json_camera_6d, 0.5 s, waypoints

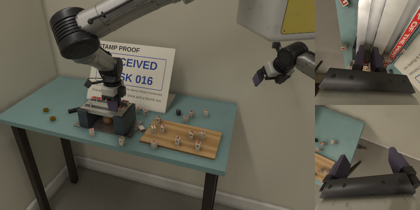R 442 -100 1058, -11 41 91, 98 -10 16, 94. L -173 6 1070, 0 86 52, 33 -49 81, 18. Base. Camera 1422, 0 -86 -52
{"right": {"position": [0.442, -0.100, 1.058], "rotation": [-0.157, -0.906, 0.393, 0.982, -0.100, 0.163], "gripper": 0.094}, "left": {"position": [-0.173, 0.006, 1.070], "rotation": [-0.943, -0.172, 0.285, 0.333, -0.486, 0.808], "gripper": 0.018}, "base": [0.000, 0.000, 0.000]}

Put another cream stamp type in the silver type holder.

{"right": {"position": [0.442, -0.100, 1.058], "rotation": [-0.158, -0.906, 0.393, 0.982, -0.100, 0.163], "gripper": 0.094}, "left": {"position": [-0.172, 0.006, 1.070], "rotation": [-0.942, -0.172, 0.287, 0.335, -0.486, 0.808], "gripper": 0.029}, "base": [0.000, 0.000, 0.000]}
